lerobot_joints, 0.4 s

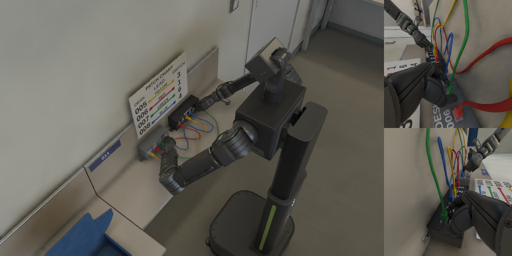R joints 45 49 -88 76 4 10 -5, 552 -219 42, 74 0 -67, 0 100 1, 16, tips 12 20 104, 13 59 105, 5 36 62, -8 33 56, -18 33 50. L joints 42 40 -85 82 1 -4 -6, 542 115 39, 75 0 -67, 0 100 0, 15, tips 13 -20 104, 13 -59 105, 5 -36 60, -9 -35 52, -18 -33 49. Torso joints 804. Base. Camera -285 932 1554, 39 -51 -77, -80 -59 -2
{"right_j1.pos": 45.2, "right_j2.pos": 48.9, "right_j3.pos": -88.3, "right_j4.pos": 75.9, "right_j5.pos": 4.1, "right_j6.pos": 10.3, "right_j7.pos": -5.2, "right_grip.pos": 20, "right_thumb_x.pos": 12.5, "right_thumb_y.pos": 19.5, "right_thumb_z.pos": 103.9, "right_index_x.pos": 13.0, "right_index_y.pos": 59.4, "right_index_z.pos": 105.2, "right_middle_x.pos": 5.1, "right_middle_y.pos": 36.4, "right_middle_z.pos": 62.4, "right_ring_x.pos": -8.3, "right_ring_y.pos": 33.4, "right_ring_z.pos": 55.8, "right_little_x.pos": -17.7, "right_little_y.pos": 33.3, "right_little_z.pos": 50.0, "left_j1.pos": 41.6, "left_j2.pos": 39.8, "left_j3.pos": -84.6, "left_j4.pos": 81.6, "left_j5.pos": 0.6, "left_j6.pos": -4.4, "left_j7.pos": -6.0, "left_grip.pos": 18, "left_thumb_x.pos": 12.7, "left_thumb_y.pos": -20.2, "left_thumb_z.pos": 104.3, "left_index_x.pos": 12.7, "left_index_y.pos": -58.6, "left_index_z.pos": 104.7, "left_middle_x.pos": 5.2, "left_middle_y.pos": -36.1, "left_middle_z.pos": 59.6, "left_ring_x.pos": -8.6, "left_ring_y.pos": -34.6, "left_ring_z.pos": 52.1, "left_little_x.pos": -17.8, "left_little_y.pos": -33.2, "left_little_z.pos": 49.1, "t1.pos": 804.3, "forward.pos": 0.0, "left.pos": 0.0, "turn_left.pos": 0.0}

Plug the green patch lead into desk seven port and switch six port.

{"right_j1.pos": 45.2, "right_j2.pos": 49.4, "right_j3.pos": -88.3, "right_j4.pos": 76.9, "right_j5.pos": 4.1, "right_j6.pos": 9.8, "right_j7.pos": -5.2, "right_grip.pos": 19, "right_thumb_x.pos": 12.6, "right_thumb_y.pos": 19.4, "right_thumb_z.pos": 103.9, "right_index_x.pos": 12.9, "right_index_y.pos": 59.5, "right_index_z.pos": 105.2, "right_middle_x.pos": 5.1, "right_middle_y.pos": 36.2, "right_middle_z.pos": 62.0, "right_ring_x.pos": -8.4, "right_ring_y.pos": 33.3, "right_ring_z.pos": 55.8, "right_little_x.pos": -17.9, "right_little_y.pos": 33.3, "right_little_z.pos": 49.8, "left_j1.pos": 41.4, "left_j2.pos": 40.2, "left_j3.pos": -84.4, "left_j4.pos": 82.7, "left_j5.pos": 0.5, "left_j6.pos": -5.1, "left_j7.pos": -6.0, "left_grip.pos": 20, "left_thumb_x.pos": 12.8, "left_thumb_y.pos": -19.0, "left_thumb_z.pos": 104.2, "left_index_x.pos": 12.4, "left_index_y.pos": -59.6, "left_index_z.pos": 105.7, "left_middle_x.pos": 5.2, "left_middle_y.pos": -36.2, "left_middle_z.pos": 62.7, "left_ring_x.pos": -8.5, "left_ring_y.pos": -34.3, "left_ring_z.pos": 55.3, "left_little_x.pos": -17.5, "left_little_y.pos": -33.3, "left_little_z.pos": 49.8, "t1.pos": 804.3, "forward.pos": -0.1, "left.pos": -0.1, "turn_left.pos": 0.0}
